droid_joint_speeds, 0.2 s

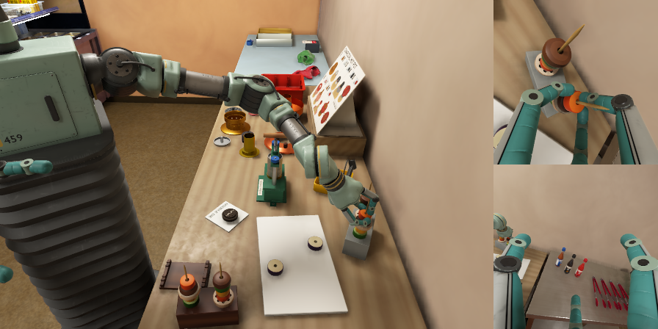R joints 46 20 -23 135 70 -83 140, 500 -7 506, 63 77 -7, 76 -63 -14, 142, tips 0 -82 147, 71 41 147, -71 41 147. L joints 37 73 -53 77 56 -70 -85, 475 715 143, 31 57 -76, 44 62 65, 23, tips 0 15 142, 22 2 143, -21 1 142. Torso joints 480. Base. Camera 886 129 764, -73 38 -57, 47 88 -2

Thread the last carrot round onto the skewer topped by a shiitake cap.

[-0.01, 0.02, 0.01, 0.03, 0.01, 0.00, 0.02, 0.00, 0.000, 0.000, 0.000, 0.000, 0.000, 0.000, 0.000, 0.000, 0.000, 0.06, 0.08, 0.03, 0.10, 0.10, -0.12, -0.02, 0.82, 0.000, 0.016, 0.001, 0.026, -0.004, 0.003, -0.024, -0.003, 0.003, 0.001, 0.000, 0.000, 0.00]
